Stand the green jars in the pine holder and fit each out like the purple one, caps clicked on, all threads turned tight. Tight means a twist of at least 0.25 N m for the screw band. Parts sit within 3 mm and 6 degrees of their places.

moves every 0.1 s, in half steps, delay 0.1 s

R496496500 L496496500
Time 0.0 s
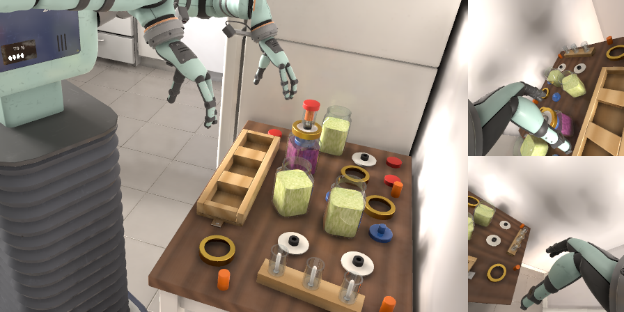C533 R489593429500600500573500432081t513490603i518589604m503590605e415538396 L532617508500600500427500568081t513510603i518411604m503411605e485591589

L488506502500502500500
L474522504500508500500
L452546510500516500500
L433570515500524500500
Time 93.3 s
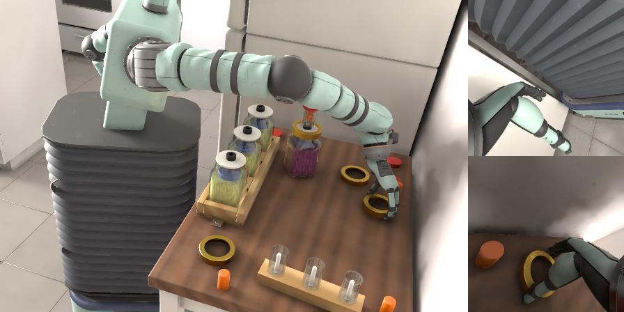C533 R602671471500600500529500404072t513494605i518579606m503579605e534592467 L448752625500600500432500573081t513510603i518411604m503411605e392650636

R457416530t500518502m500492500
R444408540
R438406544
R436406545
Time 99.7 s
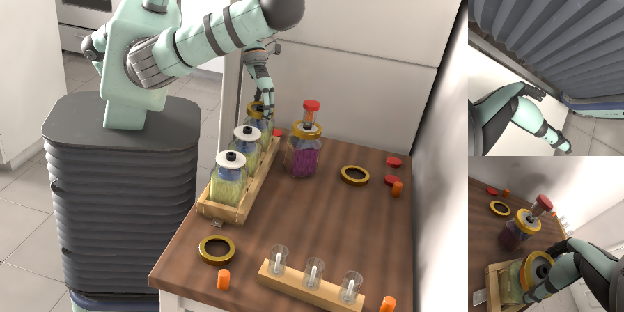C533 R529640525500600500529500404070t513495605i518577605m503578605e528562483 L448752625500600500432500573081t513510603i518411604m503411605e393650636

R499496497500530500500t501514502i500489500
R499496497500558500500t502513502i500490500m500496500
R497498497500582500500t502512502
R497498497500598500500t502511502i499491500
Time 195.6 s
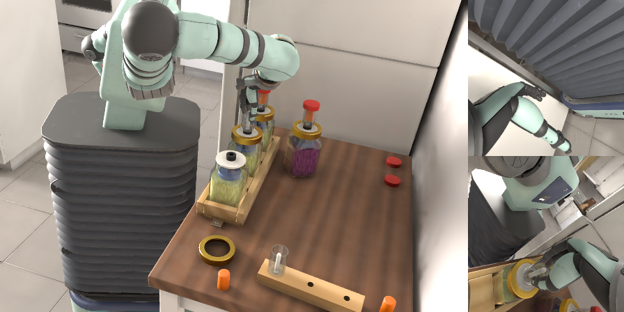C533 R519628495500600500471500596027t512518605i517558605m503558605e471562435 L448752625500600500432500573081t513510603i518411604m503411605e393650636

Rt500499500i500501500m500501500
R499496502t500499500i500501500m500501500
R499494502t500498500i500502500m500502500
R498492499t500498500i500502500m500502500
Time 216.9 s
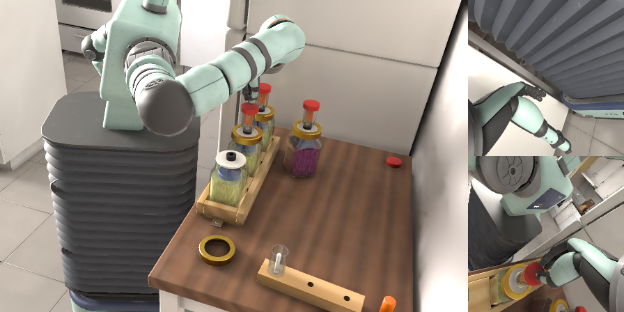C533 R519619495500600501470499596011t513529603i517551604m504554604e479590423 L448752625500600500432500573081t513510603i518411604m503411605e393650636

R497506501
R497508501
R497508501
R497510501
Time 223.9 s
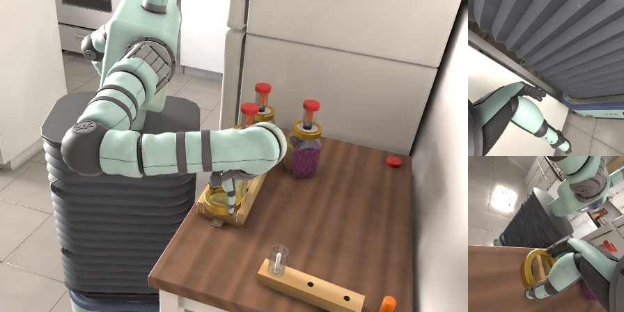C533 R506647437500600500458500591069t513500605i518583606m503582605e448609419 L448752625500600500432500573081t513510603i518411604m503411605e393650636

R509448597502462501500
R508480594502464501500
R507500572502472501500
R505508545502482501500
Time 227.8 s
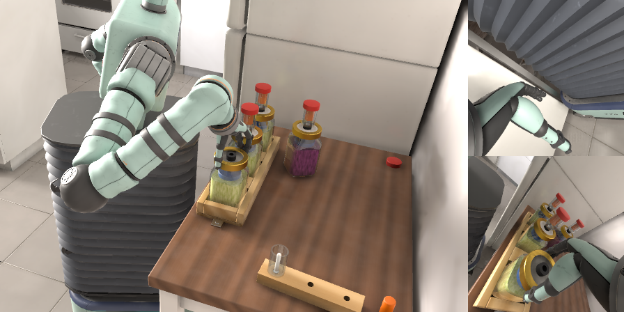C533 R509640466501600500562499579074t513496604i517584606m504582605e441638427 L448752625500600500432500573081t513510603i518411604m503411605e393650636

R500484500t500494499i500502499m500507500
R499468502500498500500t500494499i500503499
R499444502500490500500
R499426502499478502500i500503500
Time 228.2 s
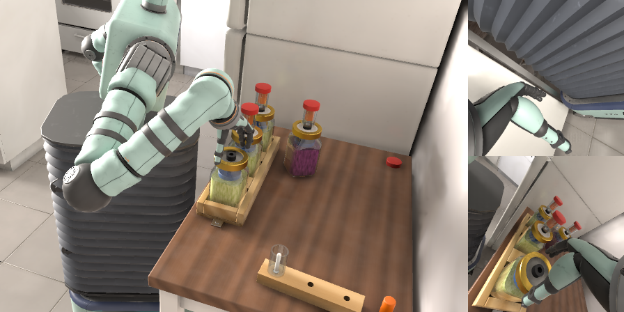C533 R509635466501600500560499580081t513491604i517587605m504589605e443636426 L448752625500600500432500573081t513510603i518411604m503411605e393650636

R500422500499460502500
R500424500500444500500
R499430502500442500500
R499438502500448500500m499500500
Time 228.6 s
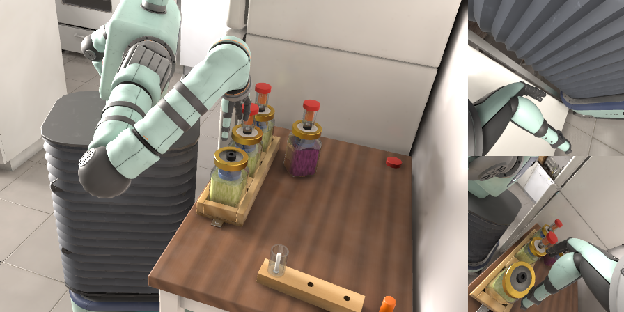C533 R509618465500600500531500595081t513490603i517587605m504589605e453622420 L448752625500600500432500573081t513510603i518411604m503411605e393650636

R499454502502462501500
R499468502500476500500
R500482500500488500500
hold
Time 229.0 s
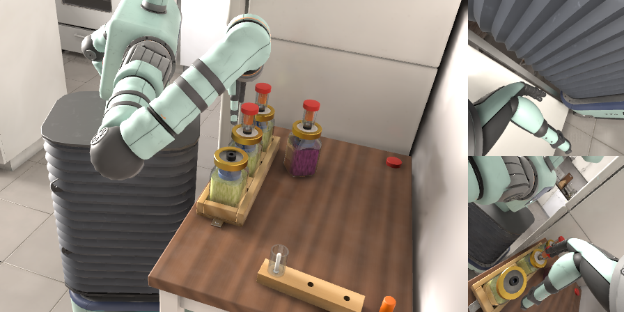C533 R509610466500600500506500600081t513489603i517587605m503589605e459611419 L448752625500600500432500573081t513510603i518411604m503411605e393650636

hold
hold
R499498502
hold
R499500502
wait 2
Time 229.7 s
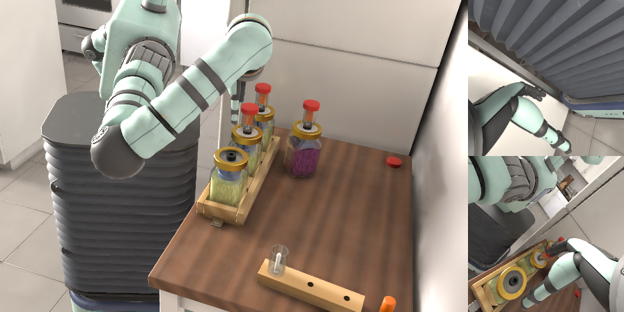C533 R510610465500600501505499600081t513489603i517587605m503589605e459610419 L448752625500600500432500573081t513510603i518411604m503411605e393650636

R497496501
hold
R499498502
R505498504e511506500
R514500508503498499500e519508501
R527504513504496500500e530510502
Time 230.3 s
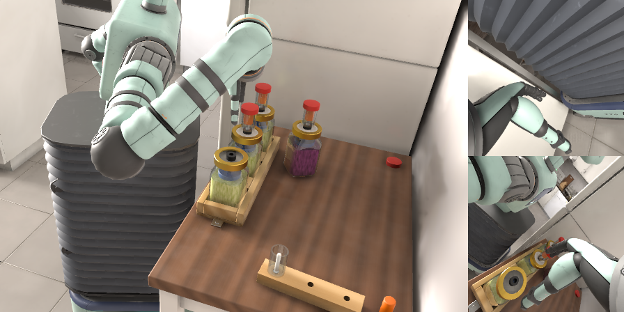C533 R510610466500600501505499600081t513489603i517587605m503589605e460611419 L448752625500600500432500573081t513510603i518411604m503411605e393650636

R535506519506496500500e540512504
R543508527506494500500e556518506
R550504532504492500500e563510509
R554502538504492500500e569510511
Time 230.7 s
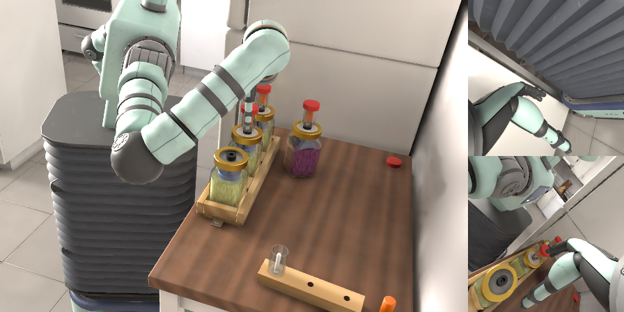C533 R517612470499600505501495600081t513489603i517587605m503589605e469613420 L448752625500600500432500573081t513510603i518411604m503411605e393650636

R555498545503492499500e570500514
R552498546499494497500e570494518
R546494545496494498500e565484521
R541492543494494498500e557482519
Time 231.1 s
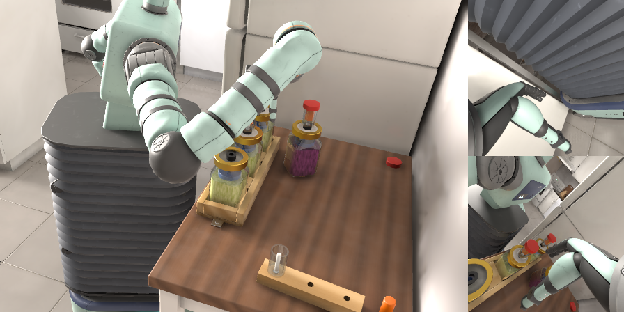C533 R530613479498600506495494600081t513489603i517587605m503589605e485613423 L448752625500600500432500573081t513510603i518411604m503411605e392650636

R535490536495496496500e547482517
R526490530495498496500e537480515
R517492522496498498500e524486510
R508494512498500499500
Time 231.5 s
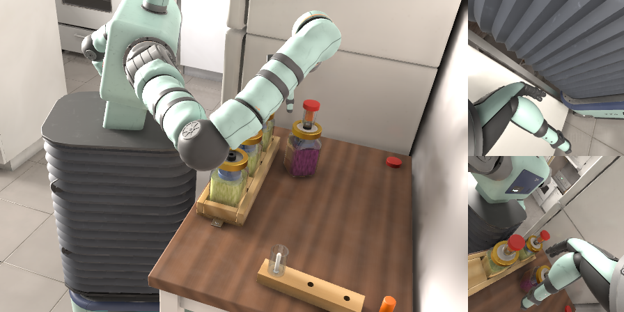C533 R537612486499600502492498600081t513489603i517587605m503589605e496608427 L448752625500600500432500573081t513510603i518411604m503411605e393650636

R502496505499500497500
hold
hold
hold
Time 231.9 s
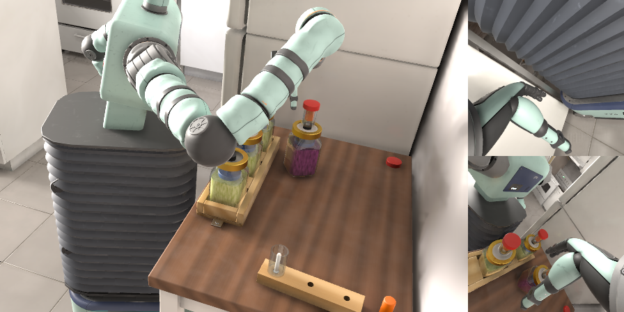C533 R540611488500600500491500600081t513489603i517587605m503589605e498607428 L448752625500600500432500573081t513510603i518411604m503411605e392650636

hold
R498496499
R496494498
hold
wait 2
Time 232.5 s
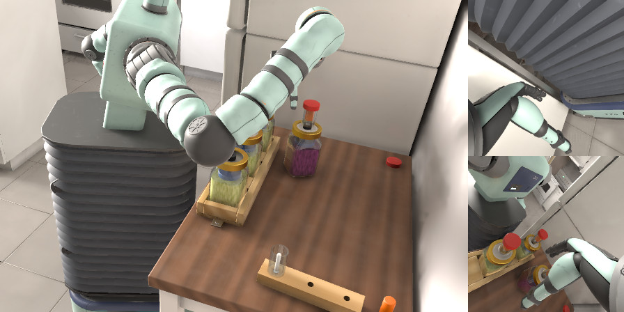C533 R539611488500600500491500600081t513489603i517587605m503589605e497607427 L448752625500600500432500573081t513510603i518411604m503411605e392650636

R487502495500492500500
R474508485500480500500
R458514472500466500500
R444520462500456500500
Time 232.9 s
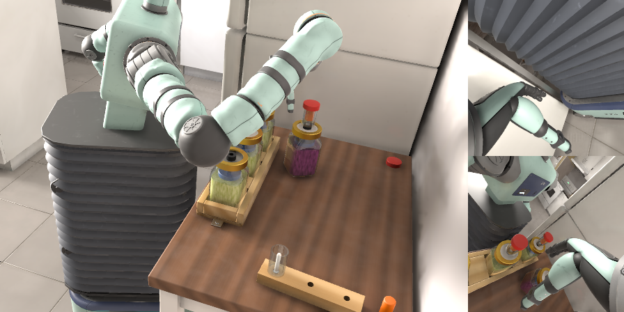C533 R536613485500600500481500598081t513489603i517587605m503589605e495607426 L448752625500600500432500573081t513510603i518411604m503411605e392650636

R438524457500448500500
R435528453499444502500
R435542453499444502500e445488486
R434554455497446501500e447500487 Le500500500
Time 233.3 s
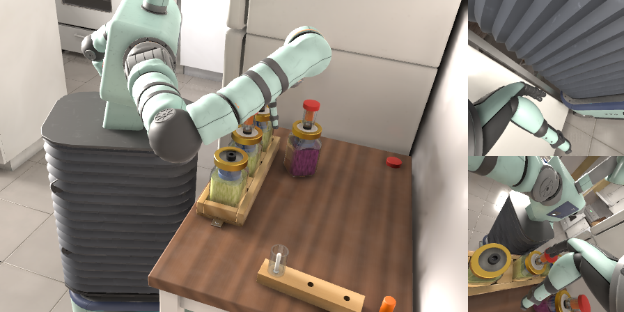C533 R523620475501600501444500583081t513489603i517587605m503589605e483602422 L448752625500600500432500573081t513510603i518411604m503411605e392650636

R441556460497452501500
R453550467499460502500
R464536476499470502500
R476524486497480501500
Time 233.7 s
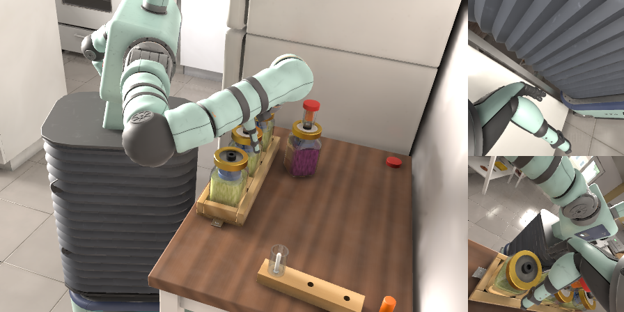C533 R511632467500600501420500560081t513489603i517587605m503589605e473604420 L448752625500600500432500573081t513510603i518411604m503411605e392650636

R488510493498490499500
hold
hold
hold
R500500500
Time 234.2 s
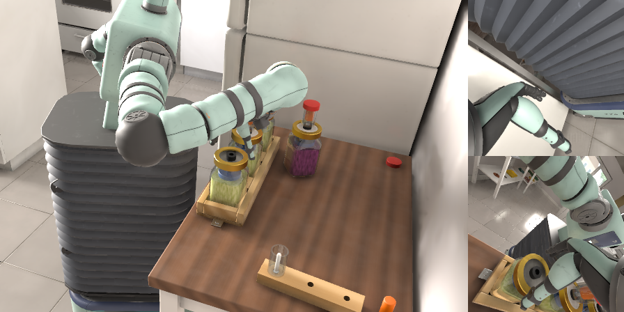C533 R509634465500600500416500555081t513489603i517587605m503589605e470603420 L448752625500600500432500573081t513510603i518411604m503411605e393650636

R500502500
R500510500
R497518501
R497518501
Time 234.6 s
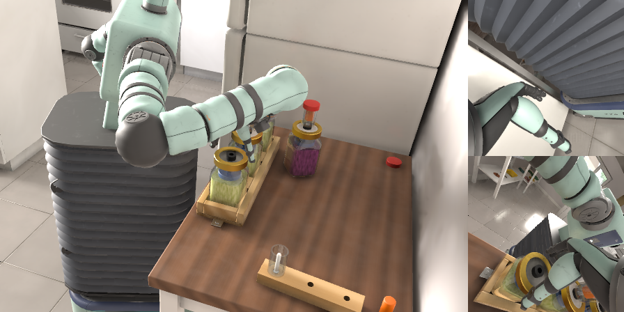C533 R510636465500600500416500555081t513489603i517587605m503589605e470604420 L448752625500600500432500573081t513510603i518411604m503411605e393650636

R499516502
R499510502
hold
hold
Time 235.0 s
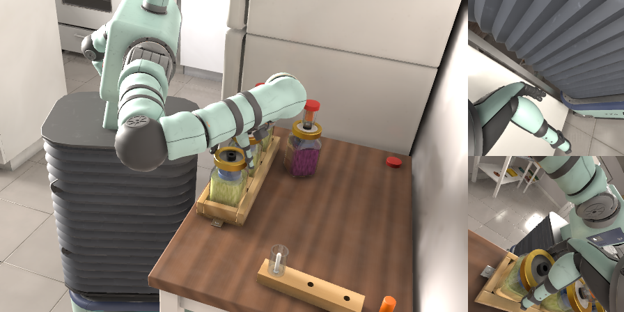C533 R509640465500600500416500555081t513489603i517587605m503589605e470606419 L448752625500600500432500573081t513510603i518411604m503411605e392650636

hold
Rt500505502i500495501m500495500
R498498499i500495501
Ri500498500
R500496500t500505500i501503499m500495500
Rt500504500m500495500
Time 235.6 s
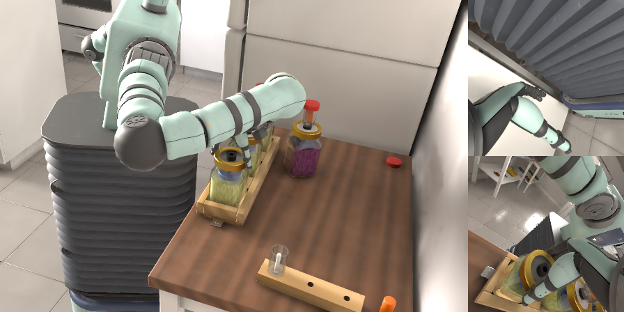C533 R509640465500600500416500555078t513494605i517583606m503585605e469606419 L448752625500600500432500573081t513510603i518411604m503411605e393650636

Rt500504500
Rt500498500m500495500
R499496502500504500500t500504501i500499500m500499500
R499498502500528500500t500509501i500496501m500497500
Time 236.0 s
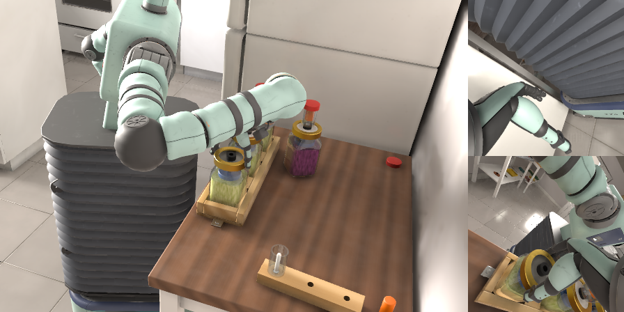C533 R509640465500600500416500555074t513497605i518585605m503582605e469606419 L448752625500600500432500573081t513510603i518411604m503411605e393650636

R500498500500554500500t500514501i499494501m500496500
R498498499500578500500
R499498502500594500500i499494501m500495500e458618517
R499500502500600500500
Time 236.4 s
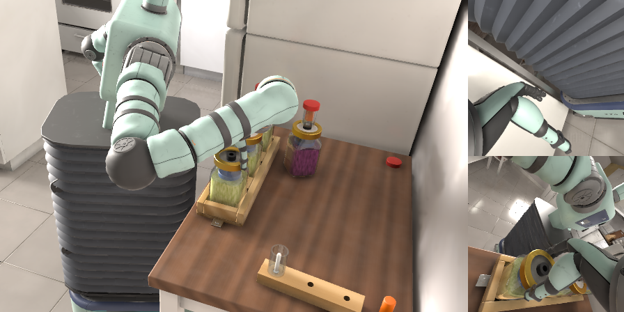C533 R509640465500600500442500582071t513498605i518584606m503581605e464620420 L448752625500600500432500573081t513510603i518411604m503411605e393650636

R499500502499600502500
R499498502499600502500e470588540
R500498500500596500500
R500500500500584500500
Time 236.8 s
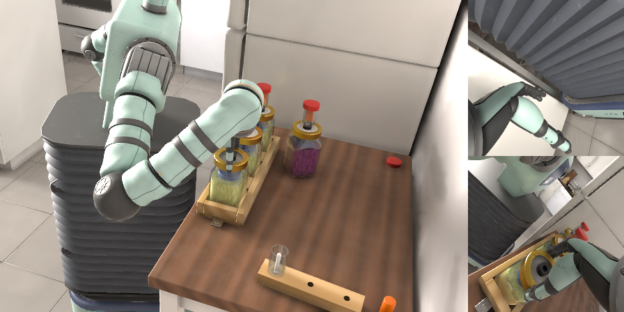C533 R509640466500600500516500599071t512498605i518583606m503581605e456643427 L448752625500600500432500573081t513510603i518411604m503411605e392650636

R500498500500568500500
R500498500500538500500
hold
R500498500499500502500
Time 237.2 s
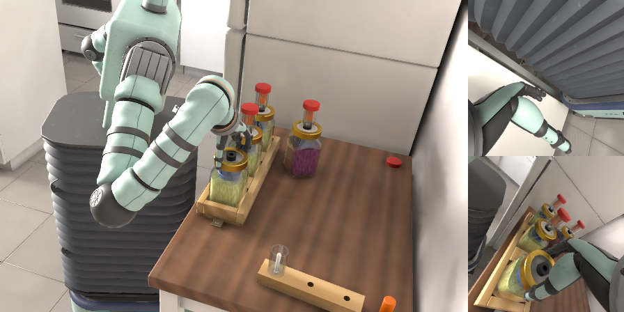C533 R509640466501600500561499579071t512498605i518583606m503581605e452651433 L448752625500600500432500573081t513510603i518411604m503411605e393650636

hold
Rt501509501i499497501m500497500
Rt500503500i500499500m500499500
R500500500t500499500i500501500m500501500
Rt500499500i500502499m500501500
Rt500498500m500502500
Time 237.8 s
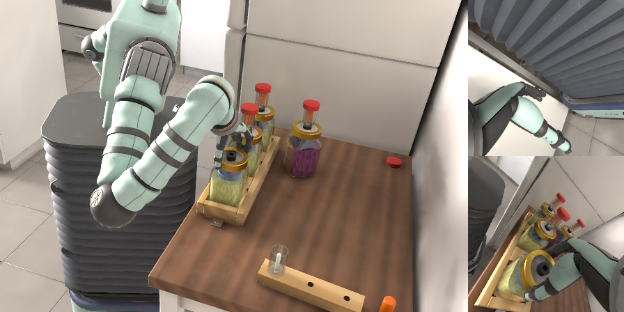C533 R509640466500600500561500579074t513496604i518584606m503581605e452651432 L448752625500600500432500573081t513510603i518411604m503411605e393650636

Rt500498500m500503500
R498496499500496500500t500494499m500507500
R498488499500474500500i500504499m500507500
R498482499500446500500i500505498e523468477
R498480499500422500500i500506498e528448468
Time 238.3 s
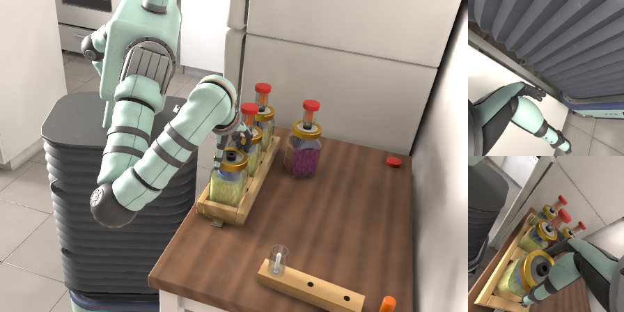C533 R509639466500600500554500584081t513491604i518584606m503588605e453649431 L448752625500600500432500573081t513510603i518411604m503411605e393650636

R500482500500408500500i500504499e529428462
R499488502500404500500i500503499e529416462
R499494502500402500500e530404465
R500496500500402500500
